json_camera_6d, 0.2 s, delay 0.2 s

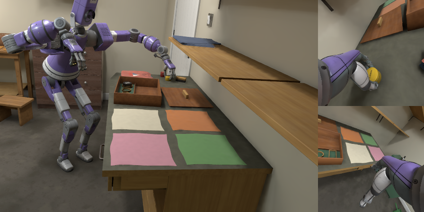R -437 -216 1373, -9 92 38, 77 31 -56, 96, tips 15 -12 123, 21 106 124, 4 106 125, -13 107 122. L 76 -230 2049, -9 92 38, -71 -33 62, 43, tips 15 -16 124, 24 -74 125, 6 -75 125, -10 -40 60. Base. Camera 585, 9 -92 -38
{"right": {"position": [-0.437, -0.216, 1.373], "rotation": [0.634, -0.236, 0.736, 0.768, 0.309, -0.562], "gripper": 0.096, "thumb": [0.015, -0.012, 0.123], "index": [0.021, 0.106, 0.124], "middle": [0.004, 0.106, 0.125], "ring": [-0.013, 0.107, 0.122]}, "left": {"position": [0.076, -0.230, 2.049], "rotation": [-0.696, 0.212, -0.686, -0.712, -0.328, 0.621], "gripper": 0.043, "thumb": [0.015, -0.016, 0.124], "index": [0.024, -0.074, 0.125], "middle": [0.006, -0.075, 0.125], "ring": [-0.010, -0.040, 0.060]}, "base": [0.000, 0.000, 0.000]}

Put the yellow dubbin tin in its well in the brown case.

{"right": {"position": [-0.437, -0.216, 1.373], "rotation": [0.634, -0.236, 0.737, 0.768, 0.309, -0.562], "gripper": 0.096, "thumb": [0.015, -0.012, 0.123], "index": [0.021, 0.106, 0.124], "middle": [0.004, 0.106, 0.125], "ring": [-0.013, 0.107, 0.122]}, "left": {"position": [0.077, -0.240, 2.045], "rotation": [-0.696, 0.212, -0.686, -0.712, -0.328, 0.621], "gripper": 0.028, "thumb": [0.016, -0.033, 0.121], "index": [0.023, -0.065, 0.123], "middle": [0.006, -0.066, 0.123], "ring": [-0.010, -0.041, 0.057]}, "base": [0.000, 0.000, 0.000]}
